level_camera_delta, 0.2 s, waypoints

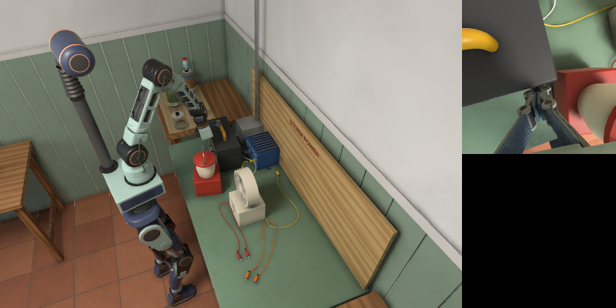R -164 1205 1298, 20 98 -8, 29 -14 -95, 0. Base. Camera 2149, -4 69 73, 100 5 0

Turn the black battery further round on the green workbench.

R522499501500500498501 B500500500
